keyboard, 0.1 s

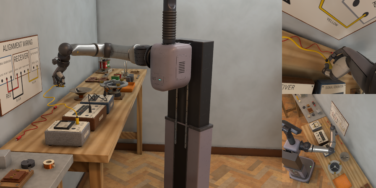R -422 398 1592, 24 95 -22, -76 32 56, 3, tips 14 28 90, 15 48 91, 6 38 53, -8 36 47. Base. Camera 1418, 0 26 96, 100 0 0

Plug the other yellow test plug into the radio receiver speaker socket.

> d7 r4 s1 i1 e4 j1 x3 thumb 1 2 -1 index 1 -1 -1
